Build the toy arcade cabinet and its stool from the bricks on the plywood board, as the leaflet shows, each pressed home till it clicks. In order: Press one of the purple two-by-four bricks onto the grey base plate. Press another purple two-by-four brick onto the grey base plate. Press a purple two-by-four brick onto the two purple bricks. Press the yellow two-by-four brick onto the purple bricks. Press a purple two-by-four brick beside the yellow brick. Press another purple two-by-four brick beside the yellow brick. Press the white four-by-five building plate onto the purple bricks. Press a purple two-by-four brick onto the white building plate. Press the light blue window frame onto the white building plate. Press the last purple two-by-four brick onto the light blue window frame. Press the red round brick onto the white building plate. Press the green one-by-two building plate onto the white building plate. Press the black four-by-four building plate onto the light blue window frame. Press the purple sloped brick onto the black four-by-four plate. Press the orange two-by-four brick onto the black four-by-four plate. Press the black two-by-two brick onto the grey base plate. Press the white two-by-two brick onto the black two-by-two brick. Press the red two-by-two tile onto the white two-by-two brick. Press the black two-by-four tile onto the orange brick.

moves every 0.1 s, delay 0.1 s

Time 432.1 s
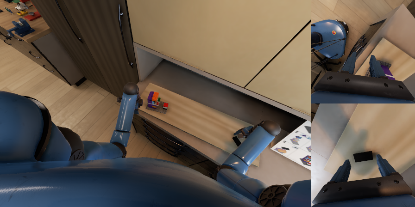C560 R632702296500600500468500595077e572652245 L465691347501600500512500599041e451654271

hold
hold
hold
hold
R500506500
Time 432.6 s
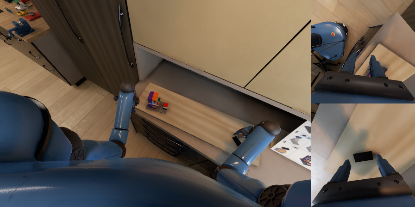C560 R632702296500600500468500595077e571652245 L461691349500600500511500599041e451654273

R500512500
R500515500500501500500
R499515500
R499511500
R500507500
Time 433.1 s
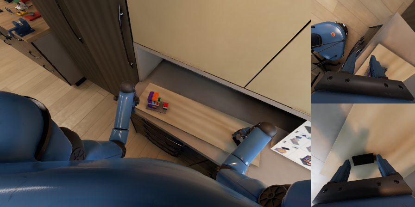C560 R632708296500600500468500595077e571653245 L461691349500600500511500599041e451654273

hold
hold
R500500500500500500474
R500500500
hold
hold
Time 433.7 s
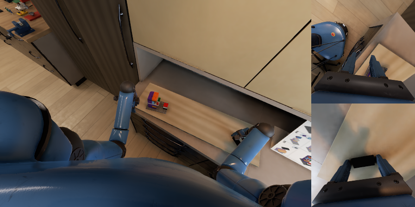C560 R632710296500600500468500595077e571653245 L461691349500600500511500599041e451654273

hold
hold
hold
hold
R492490506500501500500
R483481513500502500500
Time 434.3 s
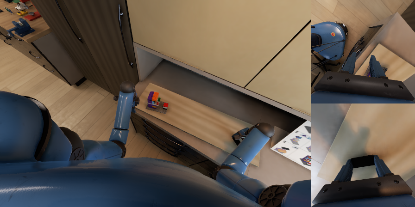C560 R631708298500600500469500595063e571653245 L461691349500600500511500599041e450654273

R471482521500504500500
R461486528500506500500
R457487531500506500500
R457487532500506501500
R457487532500506501500
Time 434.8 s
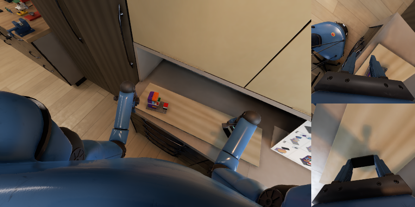C560 R611700312500600500479501598063e566653248 L461691349500600500511500599041e451654273

R457487532500506501500
R456487531501506501500
R455487530501506500500
R455487530500506500500
R455487529500506501500
